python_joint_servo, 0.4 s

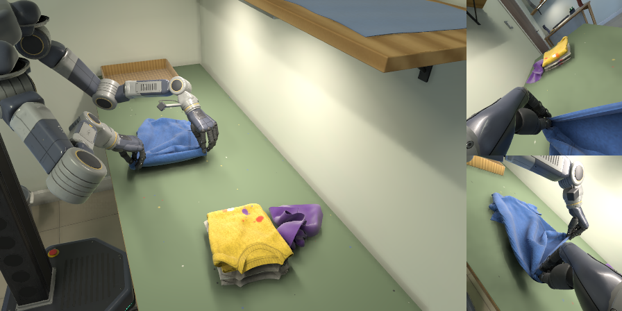R joints 56 69 -129 131 7 -60 79, 336 -78 849, 5 10 -99, 91 41 9, 0, tips 12 44 124, 20 52 126, 3 53 126, -13 47 122, -27 49 110. L joints 5 44 -37 62 59 -60 -47, 583 -57 848, 9 -22 -97, -38 90 -24, 0, tips 14 -40 126, 21 -51 126, 3 -48 126, -13 -47 122, -28 -49 109. Torso joints 569. Base. Camera 359 -1138 1563, 24 79 -56, 96 -28 1
right.servo_j([0.977, 1.201, -2.249, 2.289, 0.116, -1.053, 1.381])
right.gripper.move(0.000)
right.move_thumb(0.012, 0.044, 0.124)
right.move_index(0.020, 0.052, 0.126)
right.move_middle(0.003, 0.053, 0.126)
right.move_ring(-0.013, 0.047, 0.122)
right.move_little(-0.027, 0.049, 0.110)
left.servo_j([0.084, 0.766, -0.640, 1.077, 1.035, -1.051, -0.818])
left.gripper.move(0.000)
left.move_thumb(0.014, -0.040, 0.126)
left.move_index(0.021, -0.051, 0.126)
left.move_middle(0.003, -0.048, 0.126)
left.move_ring(-0.013, -0.047, 0.122)
left.move_little(-0.028, -0.049, 0.109)
torso.move(0.569)
base.move(0.000, 0.000, 0.000)

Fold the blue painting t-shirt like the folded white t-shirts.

right.servo_j([1.103, 1.251, -2.368, 2.273, 0.023, -0.996, 1.410])
right.move_thumb(0.017, 0.062, 0.117)
right.move_index(0.020, 0.039, 0.121)
right.move_middle(0.004, 0.046, 0.123)
right.move_ring(-0.013, 0.048, 0.122)
left.servo_j([-0.055, 0.818, -0.654, 0.934, 1.016, -0.947, -0.776])
left.move_thumb(0.017, -0.063, 0.117)
left.move_index(0.020, -0.041, 0.122)
left.move_middle(0.004, -0.042, 0.123)
